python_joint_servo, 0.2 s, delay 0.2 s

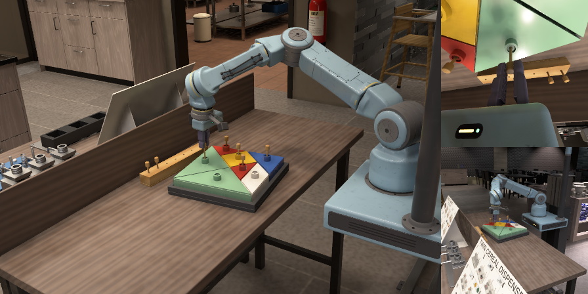R joints 19 66 76 92 138 -89 -86, 593 195 919, 5 1 -100, 1 100 1, 11. Torso joints 502. Base. Camera -274 1289 1530, 54 -74 -41, -82 -57 -4
arm.servo_j([0.333, 1.147, 1.324, 1.607, 2.405, -1.545, -1.501])
arm.gripper.move(0.011)
torso.move(0.502)
base.move(0.000, 0.000, 0.000)

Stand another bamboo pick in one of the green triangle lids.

arm.servo_j([0.331, 1.163, 1.313, 1.614, 2.381, -1.527, -1.500])
arm.gripper.move(0.000)
